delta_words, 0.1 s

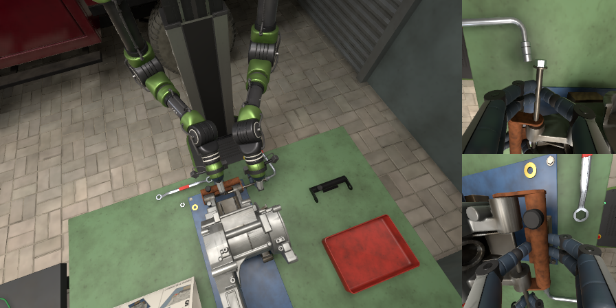R -81 822 265, 8 97 -23, -32 25 91, 21, tips 0 -19 144, 12 20 145, -12 19 146. L 54 812 275, 5 99 -13, 33 -14 -93, 4, tips 0 9 142, 12 -12 145, -12 -11 145. Base. Camera 1682, -4 90 44, 100 5 0

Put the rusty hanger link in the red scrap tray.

R left 1 down 1 tipaway 0 close 15t500526487i500481493m500482494 L right 27 away 8 close 4t500479489i500519491m500518492 B500500500
